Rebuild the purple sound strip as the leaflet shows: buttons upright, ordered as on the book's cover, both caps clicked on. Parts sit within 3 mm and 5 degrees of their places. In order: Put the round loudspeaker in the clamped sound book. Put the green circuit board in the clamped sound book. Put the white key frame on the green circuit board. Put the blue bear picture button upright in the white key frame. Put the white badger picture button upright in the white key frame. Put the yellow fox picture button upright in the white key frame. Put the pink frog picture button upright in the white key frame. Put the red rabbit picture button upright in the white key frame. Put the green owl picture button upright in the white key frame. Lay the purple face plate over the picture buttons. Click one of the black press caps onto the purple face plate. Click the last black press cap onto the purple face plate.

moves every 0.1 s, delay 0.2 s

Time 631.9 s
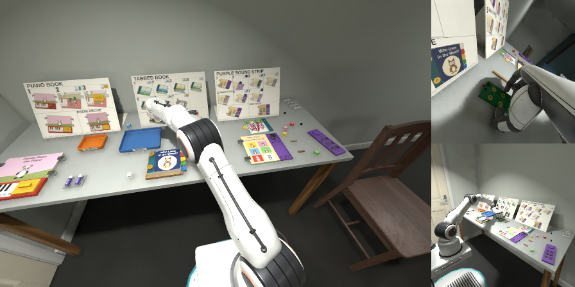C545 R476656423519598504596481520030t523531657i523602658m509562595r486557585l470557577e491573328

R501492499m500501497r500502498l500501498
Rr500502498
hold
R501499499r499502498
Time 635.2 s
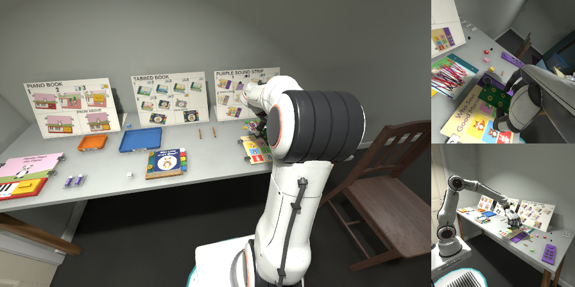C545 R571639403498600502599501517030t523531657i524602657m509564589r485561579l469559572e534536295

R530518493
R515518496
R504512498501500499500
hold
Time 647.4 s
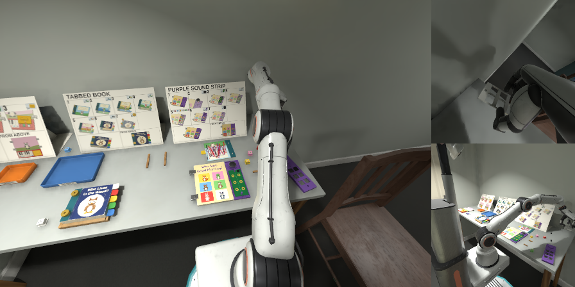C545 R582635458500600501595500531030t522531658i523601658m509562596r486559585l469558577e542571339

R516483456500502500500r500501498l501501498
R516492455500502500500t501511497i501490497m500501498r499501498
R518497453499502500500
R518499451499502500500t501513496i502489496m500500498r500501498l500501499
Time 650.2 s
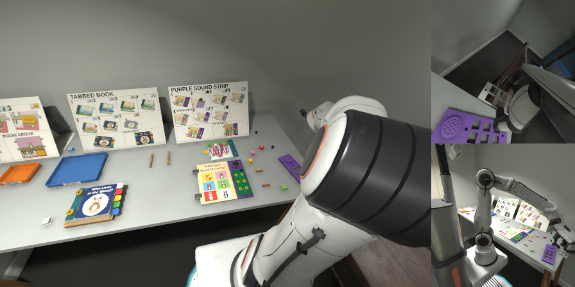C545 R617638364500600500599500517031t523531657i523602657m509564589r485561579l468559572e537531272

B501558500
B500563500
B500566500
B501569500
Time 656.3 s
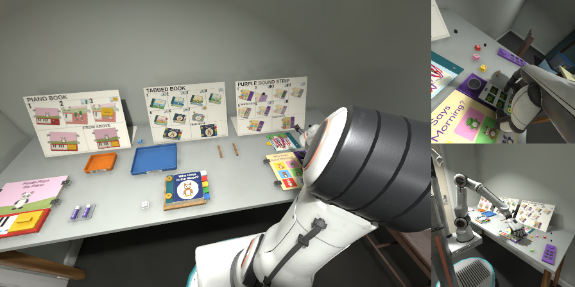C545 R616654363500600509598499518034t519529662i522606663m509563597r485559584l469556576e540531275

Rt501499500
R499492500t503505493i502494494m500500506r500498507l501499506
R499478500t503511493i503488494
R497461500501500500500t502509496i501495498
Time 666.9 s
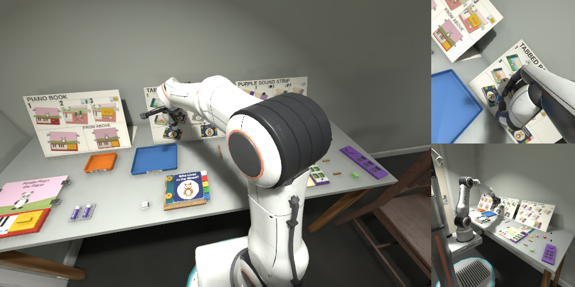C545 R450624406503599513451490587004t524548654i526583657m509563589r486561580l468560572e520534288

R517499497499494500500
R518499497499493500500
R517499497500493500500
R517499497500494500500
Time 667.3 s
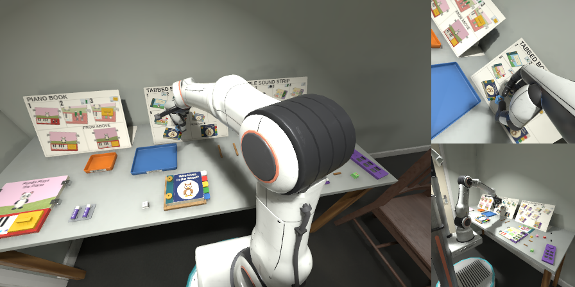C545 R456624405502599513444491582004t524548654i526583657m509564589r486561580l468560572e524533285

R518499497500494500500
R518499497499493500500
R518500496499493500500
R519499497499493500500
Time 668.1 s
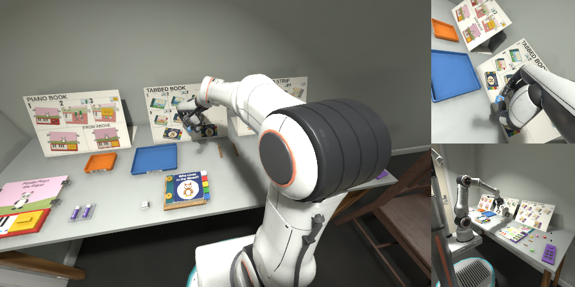C545 R472623402499599513427491568004t524548654i526583657m509564589r486561580l468560572e529532281

R526500496499490500500
R528499495499490500500
R530499496499489500500
R532499495499488500500
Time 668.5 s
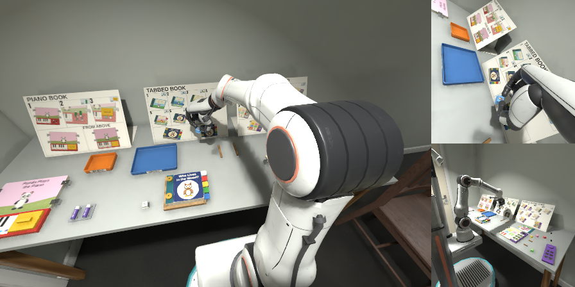C545 R482623401497599512418490556004t524548654i526583657m509563589r486561580l468560572e531532281

R535500495499487499500
R539501494499487499500
R540501494498487500500
R542500493498486500500
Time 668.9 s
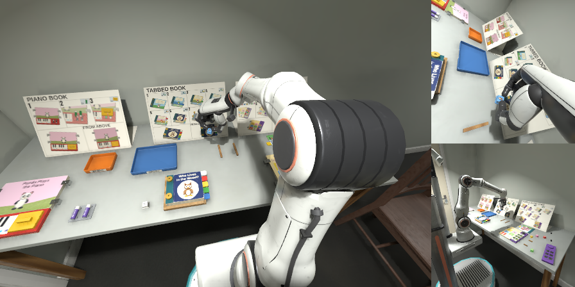C545 R496623399495599512409490540004t524548654i526583657m509563589r486561580l468560572e533532283

R545501493498485499500t502508497i501493497
R547503492498485499500
R549506492498485499500
R549512492498486499500
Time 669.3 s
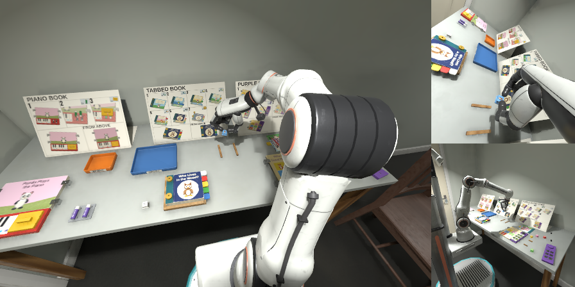C545 R514623396492599511403489520004t524548654i525583657m509563589r486561580l468560572e537534288

R547521493497486498500
R537532494497488498500
R525537496498490498500
R512526497498494499500
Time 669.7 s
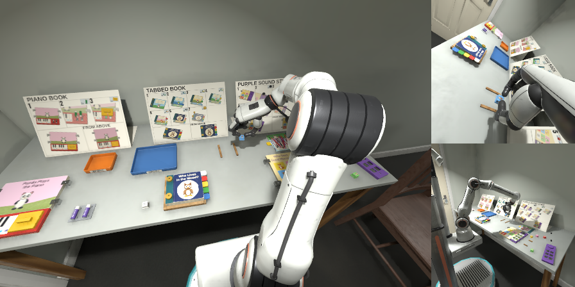C545 R533630393490599509401490499004t525548654i525583657m509563589r486561580l468560572e543537298

hold
hold
hold
R500499499500500499500
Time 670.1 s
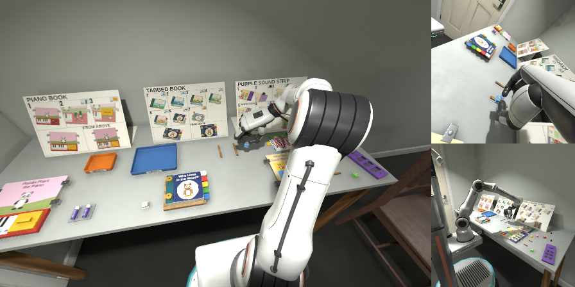C545 R538639392489599506401490492004t525548654i525583657m509563589r486561580l468560572e547541305

hold
B497495500
B492486500
B485475500
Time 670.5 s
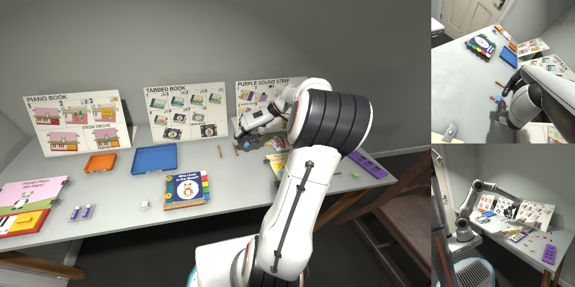C545 R538638392490599506401491492004t525548654i525583657m509563589r486561580l468560572e547541304

B480466500
B475459500
B471452500
B469447500
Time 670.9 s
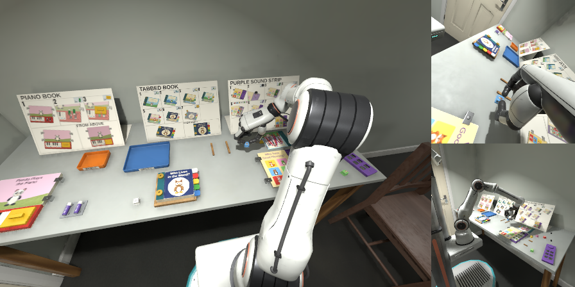C545 R538638392491599506401491492004t525548654i525583657m509563589r486561580l468560572e545541305

B467443500
B466442500
B466443500
B468446500
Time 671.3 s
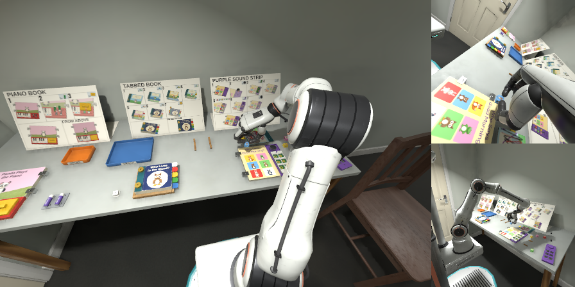C545 R538638392490599506401491492004t525548654i525583657m509563589r486561580l468560572e543541305

B470450500
B474456500
B479464500
B484472500
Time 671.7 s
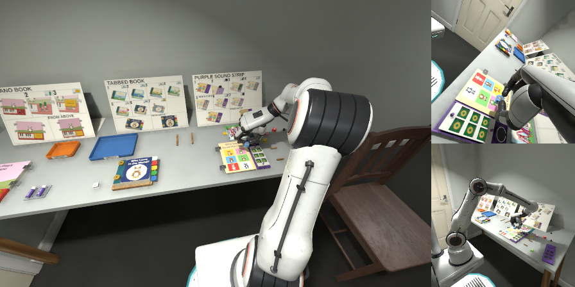C545 R538638392490599506401490492004t525548654i525583657m509563589r486561580l468560572e544541306

B489482500
hold
hold
hold
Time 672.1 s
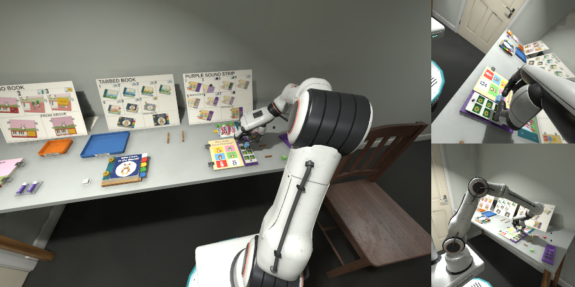C545 R538638392490599506401490492004t525548654i525583657m509563589r486561580l468560572e546541305

hold
hold
R502509497
R503519495
R503523496
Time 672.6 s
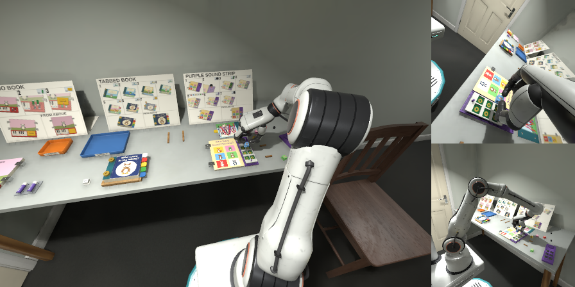C545 R538638392490599506401491492004t525548654i525583657m509563589r486561580l468560572e547541304

R501518498
R501510499
hold
hold
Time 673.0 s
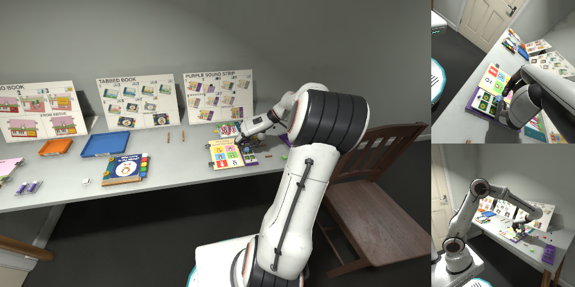C545 R539647391490599506401490492004t525548654i525583657m509563589r486561580l468560572e548542307

R500499499
hold
hold
R499499499
R498500499
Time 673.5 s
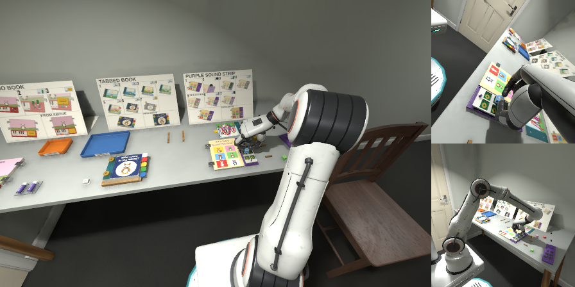C545 R539648391490599506401491492004t525548654i525583657m509563589r486561580l468560572e548542307

hold
hold
hold
R499500500498499497500
R498501501496499495500
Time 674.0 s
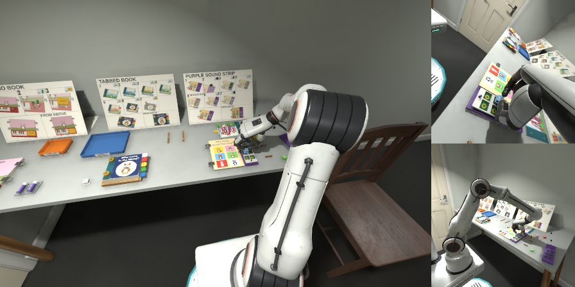C545 R539648391490599506401491492004t525548654i525583657m509563589r486561580l468560572e548542307

R497501502495499494500
R497501502495499493500
R497502501495499493500
R497502501496499494500
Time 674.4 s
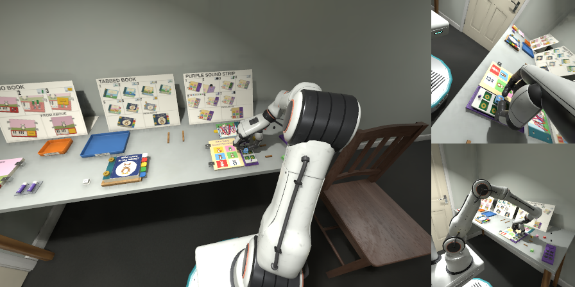C545 R538649391497600500400497491004t525548654i525583657m509563589r486561580l468560572e547543309

R498503500497499496500
R499504499
R500503499
Rt500507497
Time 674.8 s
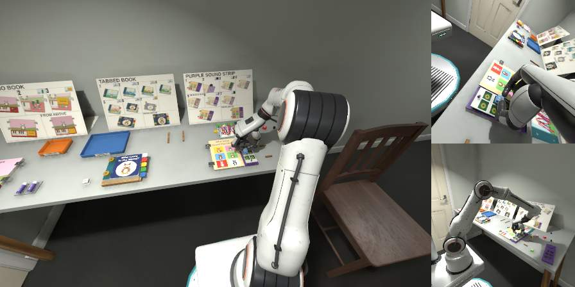C545 R538650391505600494401504490004t525548654i525583657m509563589r486561580l468560572e545544312

R500500499
hold
hold
R501501499498501501500
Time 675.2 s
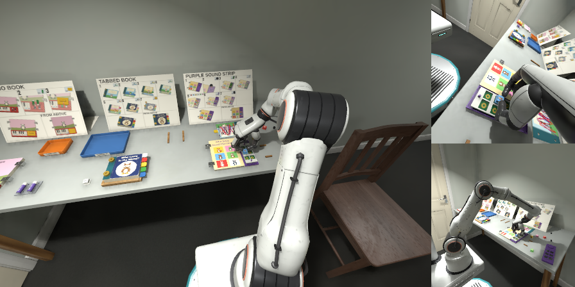C545 R538651391505600494401504490004t525548655i525583657m509563589r486561580l468560572e545545312

R501501500497502501500t500506497i501493497l501500500
R501501500497501500500i501494498
hold
R500503499500500500500t500507497
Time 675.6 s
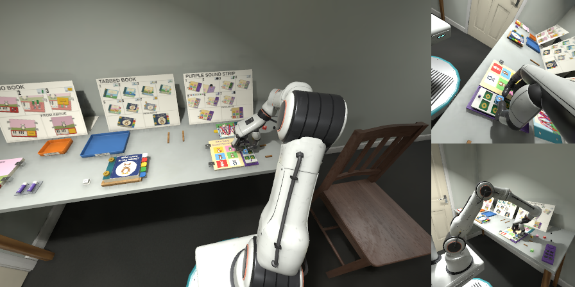C545 R538651391504600492400503491004t525548655i525583657m509563589r486561580l468560572e546545313

R500505499i501493497
R500505499
hold
hold
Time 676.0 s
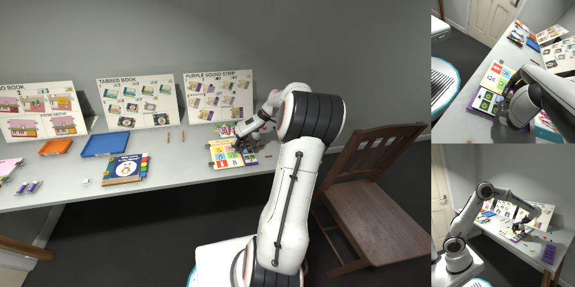C545 R538652391504599491400503492004t524548654i525583657m509563589r486561580l469560572e546546314

hold
R500499499
R500495499
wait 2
Rt501508496
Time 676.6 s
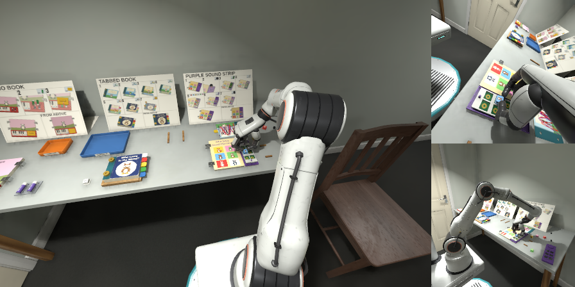C545 R538651391504599490400503492004t524548654i525582657m509563589r486561580l469560572e546546314

hold
R500499499499500500500
R500499500496500499500
R500499501492501499500
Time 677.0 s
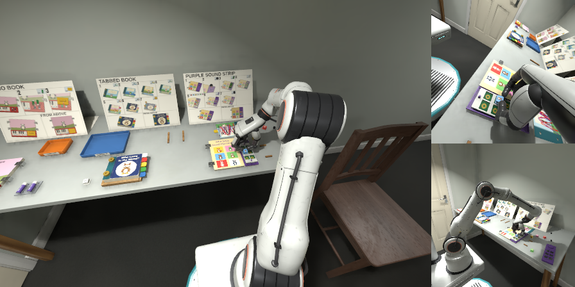C545 R538651391504599490400503492004t524548654i525583657m509563589r486561580l469560572e546546313

R500500502490501499500
R500501502490501498500
R499501501490500498500
R499500501490500498500
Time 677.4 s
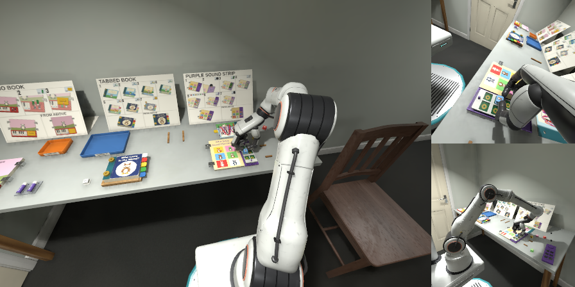C545 R538651391505598481400504492004t524548654i525583657m509563589r486561580l469560572e546549318

R499500500494501499500
hold
R500499499500500500500
hold
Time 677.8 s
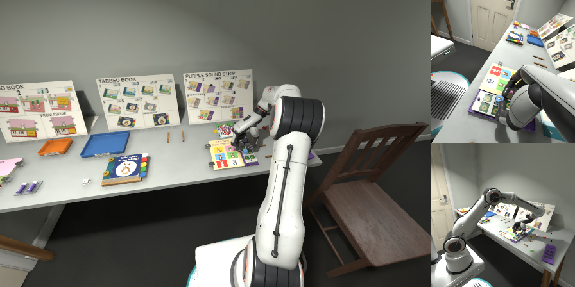C545 R538651391507594468400505492004t524548654i525583657m509563589r486561580l469560572e546554325

hold
R501500498500501500500
R501500498499502500500
hold
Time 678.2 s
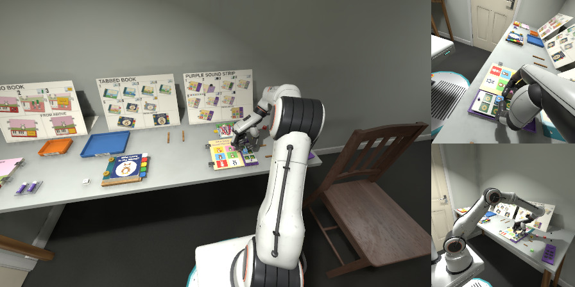C545 R538651391507594468400505492004t524548654i525583657m509563589r486561580l469560572e546555325

hold
R500501499
R500502499
R500503499
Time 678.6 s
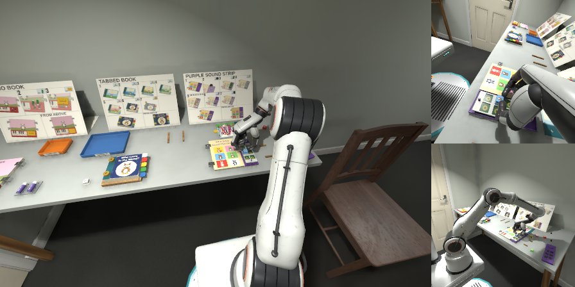C545 R538651391507594467400505494004t524548654i525583657m509563589r486561580l469560572e547555325

R500502499
hold
hold
hold
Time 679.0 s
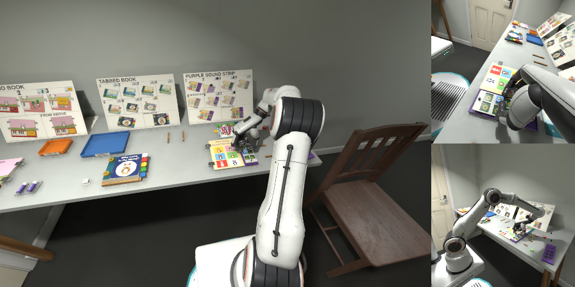C545 R538652391507594467400505494004t524548654i525583657m509563589r486561580l469560572e547555325

Rt501504498i501496498
Rt499500500i500499500
Rt500499500i500501500
Rt500498500i500502500
Rt500497500i499503500
Rt500499500i499504500m500499505r500499502l500499502
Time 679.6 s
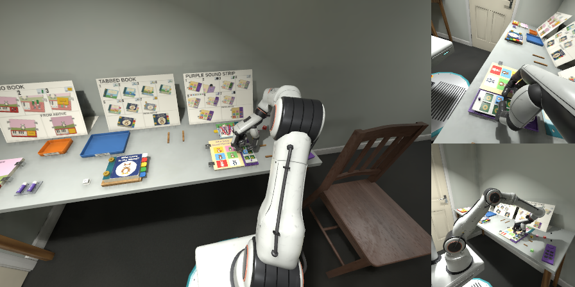C545 R538652391507594467400505494005t524547654i525583657m509563589r486561580l469560572e547555325

Rt501501500m500499508r500500505l501497507
Ri500501499m500500508r500498505l500498505
Rt500501500m499500509r501495506l501498507
Rm499499507r500497506l500500504
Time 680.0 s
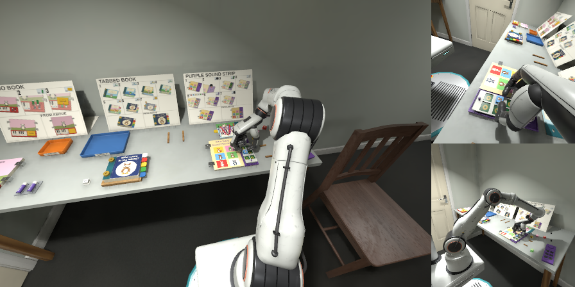C545 R538652391507594467400505494008t524546654i525587657m509562596r486560584l469557577e547555325

Rr500498505l501500502
Rm500500503l501500502
Rr500500503
R499491499t500497500i499502500l500500502
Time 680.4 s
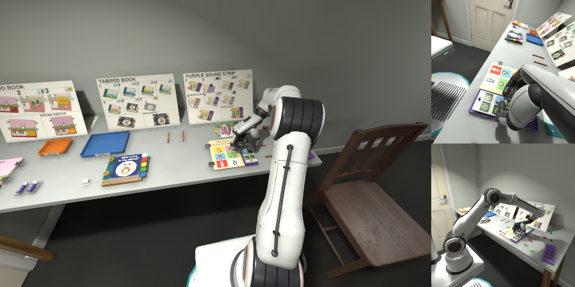C545 R538652391507594467400505494007t524546654i525587656m509561604r486556591l469557582e547555325

R498476499r500501502l500499502
R487465496502499500500i500502500
R468463491505499501500l501499501
R451470486508499501500
R443481483511498502500
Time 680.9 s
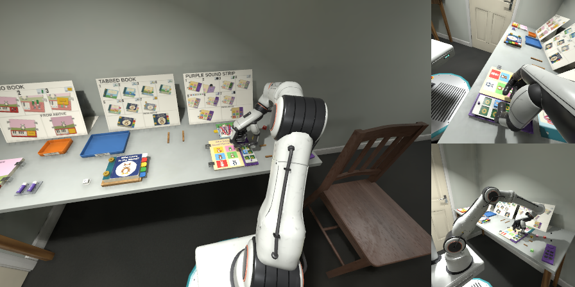C545 R535644391507595468400505493011t524544654i525589657m509562605r486557593l469556584e545552322

R444491483513498504500
R447496483516498505500
R451498484517499507500
R452498483518498509500
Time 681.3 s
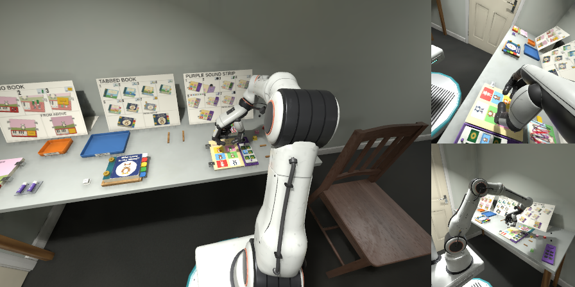C545 R513636385505598483400504491011t524543654i525590657m509562605r486557594l470555585e537540306

R454499483519498511500
R457500484518498512500
R458500485517498513500
R459500486515498512500
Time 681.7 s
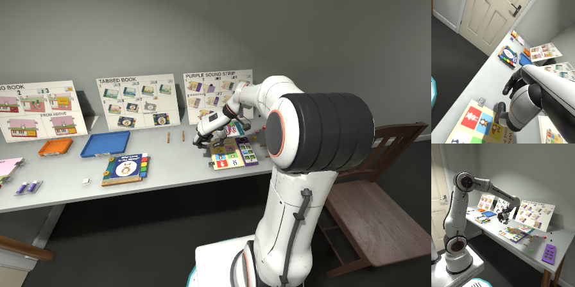C545 R491635380495599509401496488011t524543654i525590657m509562605r486557594l470555585e533534288

R457501486513497512500
R452501486510496512500
R446501485507496512500
R442501485504496510500
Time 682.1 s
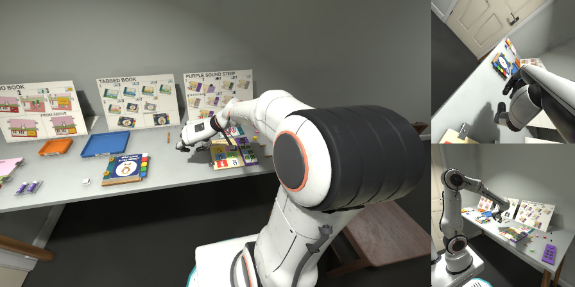C545 R472635375478593529403483483011t524543654i525590657m509562605r486557594l470555585e532531277

R441501486502496509500
R439500486501496509500
R440499486499496507500
R441499486497496503500
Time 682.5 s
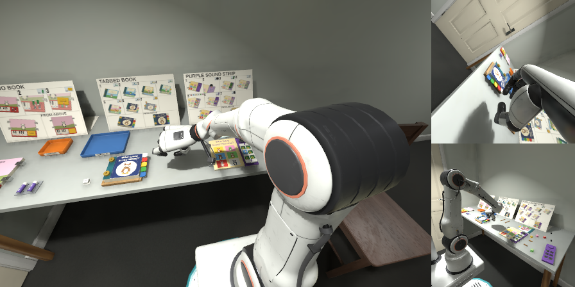C545 R446636369465587534407472476011t524543654i525590657m509562605r486557594l470555585e529532279

R446499488495497500500
R453498490494498497500
R463498493493498496500
R466498493493499495500
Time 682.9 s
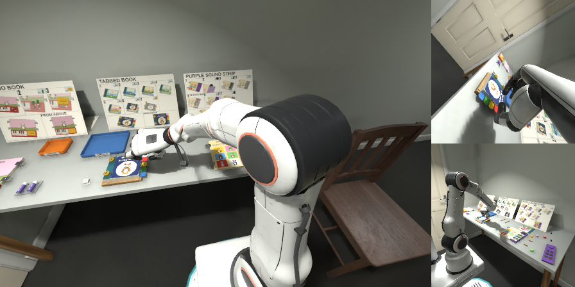C545 R421636363461588527409468473011t524543654i525590657m509562605r486557594l470555585e522534285

R469499494494499494500
R469497494494499494500
R470498495495499494500
R469498494495499493500
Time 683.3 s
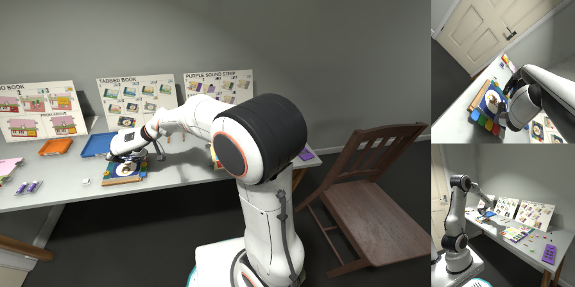C545 R408636360468593519407473474011t524543654i525590657m509562605r486557594l470555585e514537291

R467498493494499492500
R465498493495499492500
R461499492495499492500
R459501491496499492500
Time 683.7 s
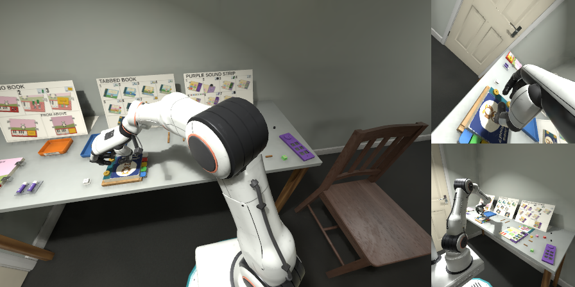C545 R395636357479597510405482475011t524543654i525590657m509562605r486557594l470555585e504542296

R458504491497499493500
R457508490497499494500
R459517490498499496500
R463528491500499497500
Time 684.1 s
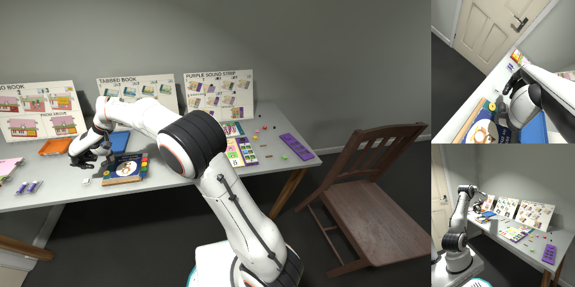C545 R378636353493600502404494474011t524543654i525590657m509562605r486557594l470555585e489552303

R473532493
R485529496
R496518499501499502500
hold
